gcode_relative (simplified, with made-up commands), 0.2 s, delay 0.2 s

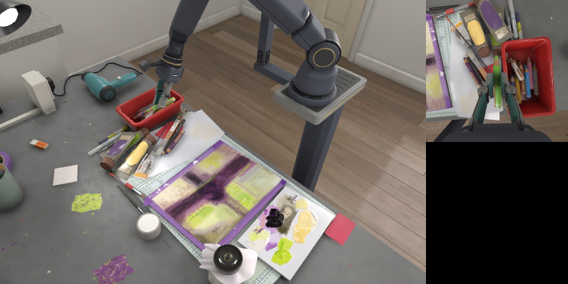R 377 -380 885, 42 -2 -91, -7 -100 -1, 14. Camera 853 375 1571, -49 -51 -71, -73 69 0

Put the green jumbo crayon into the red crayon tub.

G91 G1 X-4.7 Y-29.1 Z-12.7 A-0.4 B0.1 C1.0 S0.0
